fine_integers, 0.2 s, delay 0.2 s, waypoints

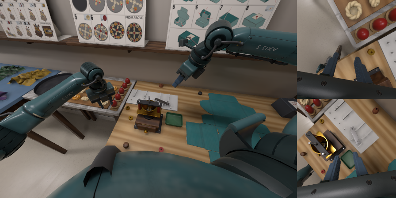R 405 -274 263, 33 18 -93, 48 -88 0, 32. L 513 66 130, 14 4 -99, 26 -96 0, 40. Base. Head -20 46. Camera 105 -27 530, 66 -24 -72, -34 -94 0
40541,-27427,26274,-29004,-7344,-5647,3155,51298,6615,13002,-30894,-4138,-2295,3968,0,0,0,-3433,7976

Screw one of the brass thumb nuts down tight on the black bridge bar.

40045,-32881,27317,-29293,-4438,-7787,3246,55857,-3284,7551,-30619,-7413,-179,3968,4,15,2,-3418,7977
